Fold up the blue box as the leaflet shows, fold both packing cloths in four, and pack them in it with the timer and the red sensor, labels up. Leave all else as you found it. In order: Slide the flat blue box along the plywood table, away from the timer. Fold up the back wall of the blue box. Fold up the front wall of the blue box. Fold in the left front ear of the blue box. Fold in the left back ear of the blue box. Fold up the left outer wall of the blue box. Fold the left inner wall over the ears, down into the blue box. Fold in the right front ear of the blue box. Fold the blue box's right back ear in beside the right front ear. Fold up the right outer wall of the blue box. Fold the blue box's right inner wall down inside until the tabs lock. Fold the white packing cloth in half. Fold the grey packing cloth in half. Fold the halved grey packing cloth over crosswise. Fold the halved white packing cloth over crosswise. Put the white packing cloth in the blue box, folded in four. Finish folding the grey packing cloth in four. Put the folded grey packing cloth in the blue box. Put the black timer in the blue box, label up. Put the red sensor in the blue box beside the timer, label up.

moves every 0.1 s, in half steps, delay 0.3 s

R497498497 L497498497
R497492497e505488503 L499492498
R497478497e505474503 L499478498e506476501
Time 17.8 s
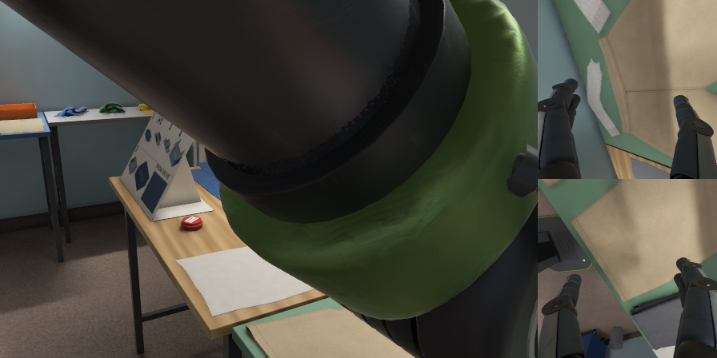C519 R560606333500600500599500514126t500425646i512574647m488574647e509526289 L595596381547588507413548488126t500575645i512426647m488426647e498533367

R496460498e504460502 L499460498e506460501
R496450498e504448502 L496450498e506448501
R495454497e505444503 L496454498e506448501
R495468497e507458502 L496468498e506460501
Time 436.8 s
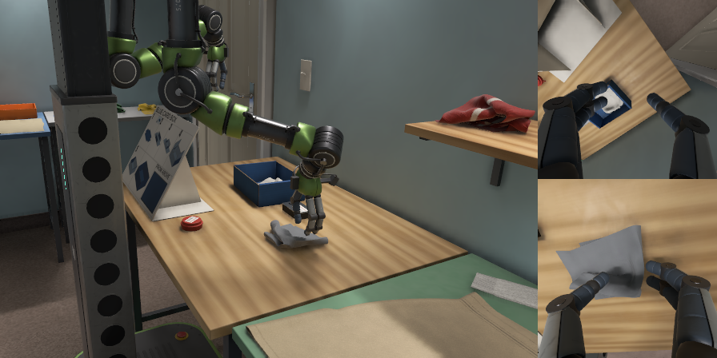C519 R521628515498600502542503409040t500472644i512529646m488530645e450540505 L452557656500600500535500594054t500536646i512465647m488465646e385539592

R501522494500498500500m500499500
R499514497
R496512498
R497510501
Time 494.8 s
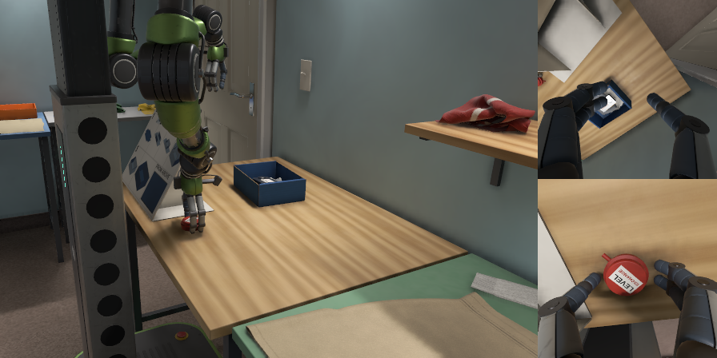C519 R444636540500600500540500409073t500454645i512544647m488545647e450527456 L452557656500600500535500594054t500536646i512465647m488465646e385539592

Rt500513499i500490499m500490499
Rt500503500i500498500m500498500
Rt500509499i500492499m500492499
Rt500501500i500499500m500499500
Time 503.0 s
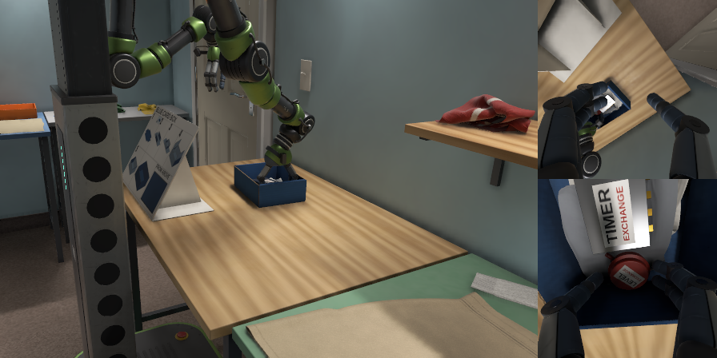C519 R505630595500600500592500539067t500457646i512542646m488542646e478528542 L452557657500600500535500594054t500536646i512465647m488465646e385539592

R492430498509528487500
R492436493509534487500i500502500m500502500
R492446489511536488500
R493456487511536488500
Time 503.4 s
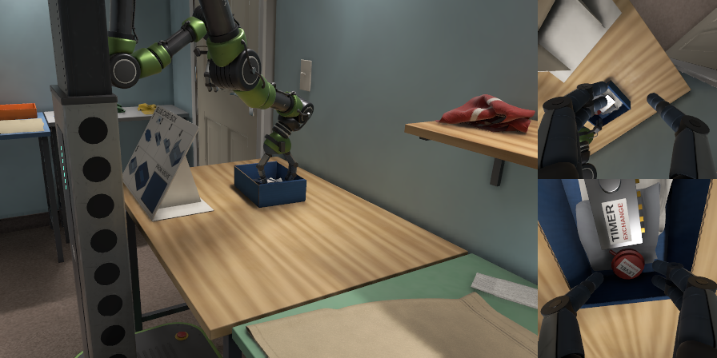C519 R505619596505600502594495533068t500457646i512542646m488542646e471534533 L452557657500600500535500594054t500536646i512465647m488465646e385539592

R495470488508526493500
R497484494505514496500
hold
hold
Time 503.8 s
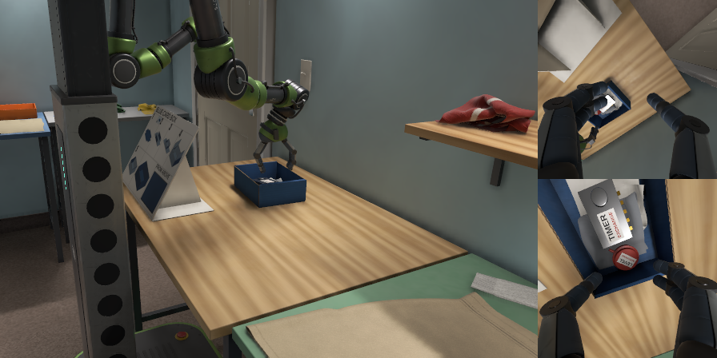C519 R504610595513599506598486513071t500456646i512543646m488543646e464538524 L452557657500600500535500594054t500536646i512465647m488465646e385539592

hold
R499500497
hold
hold
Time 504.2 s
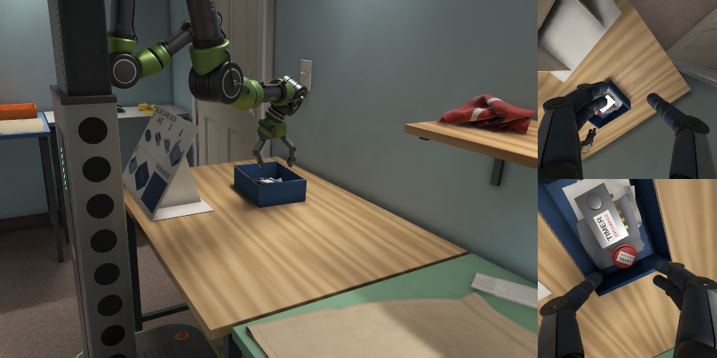C519 R504609594514599507598485509071t500456646i512543646m488544646e464538523 L452557657500600500535500594054t500536646i512465647m488465646e385539592

R498500495
hold
hold
hold
R498486483501514503500t500497500i500503500m500503500 Lt500504500i500496500m500496500
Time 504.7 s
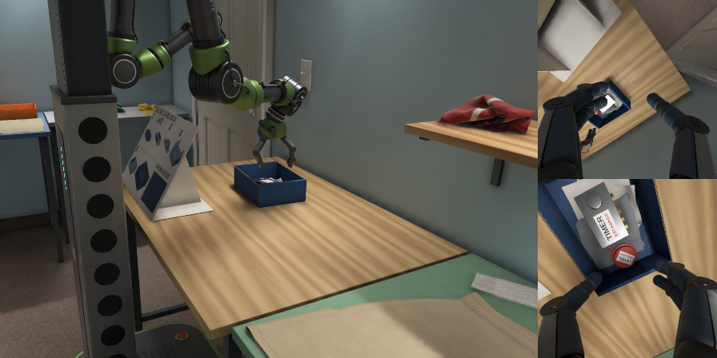C519 R504609594514599507598485509071t500456646i512543646m488544646e463538522 L452557657500600500535500594054t500536646i512465647m488465646e385539592

R497472469503526504500t500496500i500504500m500504500
R495464456503536506500t500495500i500505500m500505500 Lt500507500i500493500m500493500
R495464451503540506500 Lt500503500i500496500m500496500
R494466449503540506500t500495500i500505500m500505500 Lt500507500i500493500m500493500
R493468446502540505500 Lt500504500i500496500m500496500
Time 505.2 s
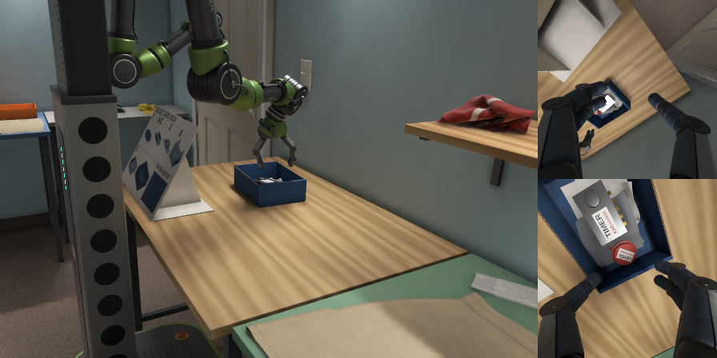C519 R504607591514599507599486500076t500453646i512546647m488546646e461539518 L452557657500600500535500594061t500540646i512462647m488462646e385539592

R494470444502540505500t500494500i500505500m500505500 Lt500507500i500493500m500493500
R492472443501538507500t500496500 Lt500504500i500496500m500496500
R494474440501538507500t500495500i500506500m500506500 Lt500507500i500492500m500492500
R493476439498536508500i500504500m500504500 Lt500504500i500496500m500496500
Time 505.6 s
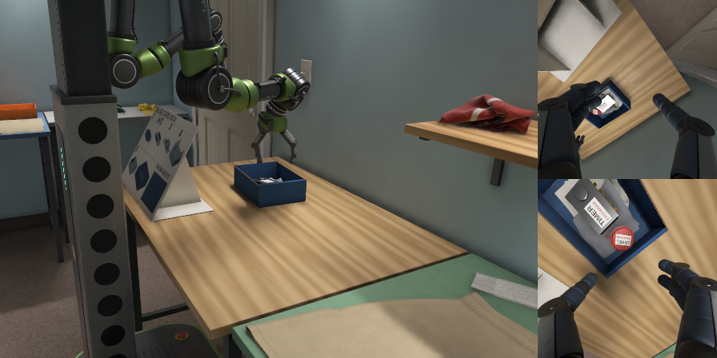C519 R503601582511599505597490477086t500448646i512551647m488551646e455540510 L452557657500600500535500594074t500546646i512455647m488455646e385539592

R493478434498538508500t500495500i500506500m500506500 Lt500508500i500492500m500492500
R491478433497536510500t500496500 Lt500504500i500496500m500496500
R492480432497538510500t500494500i500505500m500505500 Lt500507500i500492500m500492500
R490480431497536510500i500504500m500504500 Li500495500m500495500
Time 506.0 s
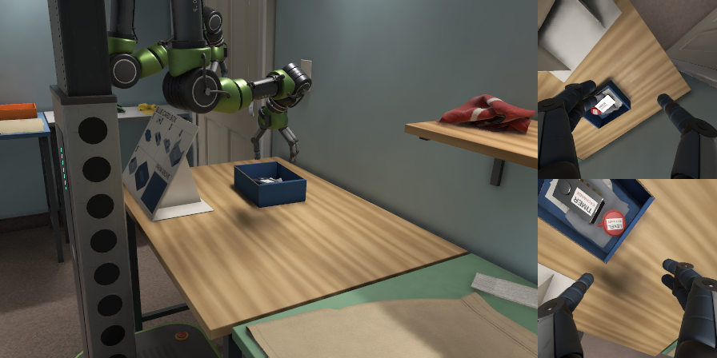C519 R502597572508600503590494456097t500442646i512557647m488557647e449540503 L452557657500600500535500594087t500553646i512448647m488448647e385539592

R490482431498536508500t500495500i500505500m500505500 Lt500508500i500493500m500493500
R489482432497532505500t500496500i500504500m500504500 Lt500505500
R489484432498530504500t500495500i500505500m500505500 Lt500507500i500493500m500493500
R488484434499526502500t500496500i500504500m500504500
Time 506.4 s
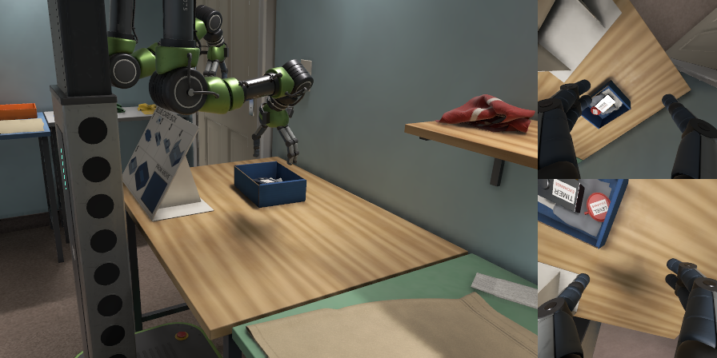C519 R500593561502600501578499437109t500436646i512562647m488563647e442540499 L452557657500600500535500594102t500560646i512441647m488441647e385539592

R488486434499524502500t500495500i500505500m500505500 Lt500506500i500493500m500493500
R488486434498522499500t500496500i500504500m500504500 Lt500505500
R488488434498522499500t500496500i500504500m500504500 Lt500506500i500494500m500494500
R488488439498522499500i500503500m500503500
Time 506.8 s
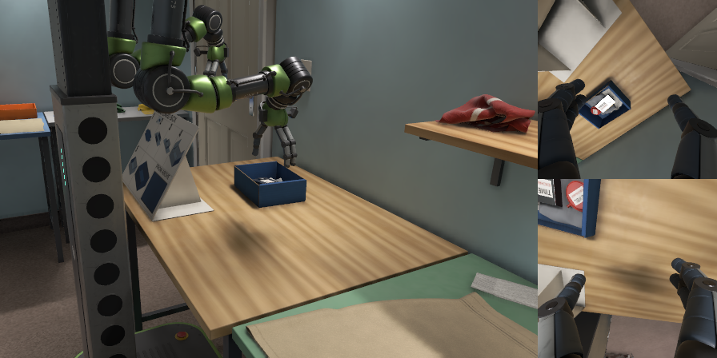C519 R499590548500600500565500424123t500429646i512570647m488570647e433538496 L452557657500600500535500594120t500569646i512432647m488432647e385539592

R490492456
hold
hold
hold
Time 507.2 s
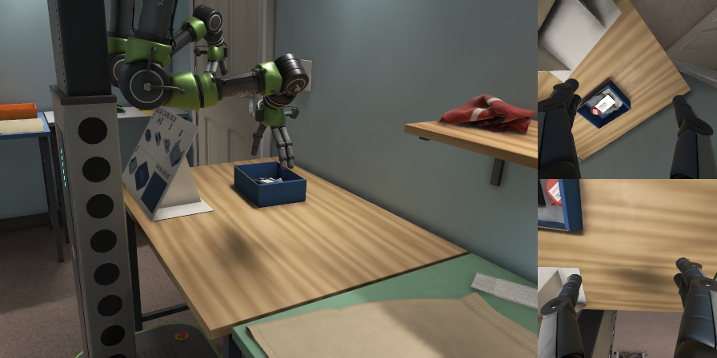C519 R497589539500600500556500417126t500425646i512574647m488574646e425536496 L452557657500600500535500594126t500575646i512426647m488426647e385539592

hold
hold
hold
L497500501
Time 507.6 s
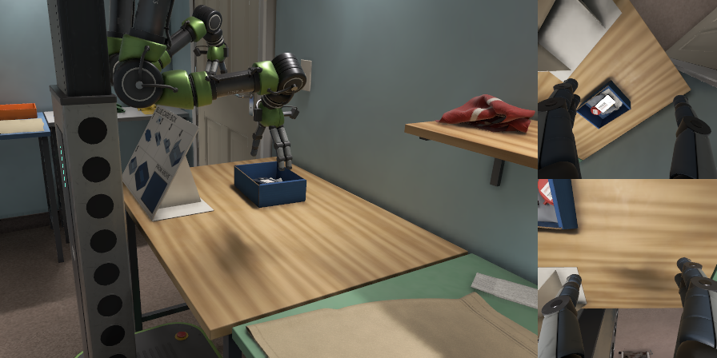C519 R497588537500600499554500416126t500425646i512574647m488574646e424536497 L452557657500600500535500594126t500575646i512426647m488426647e385539592

R500500500
hold
L498500499
hold
hold
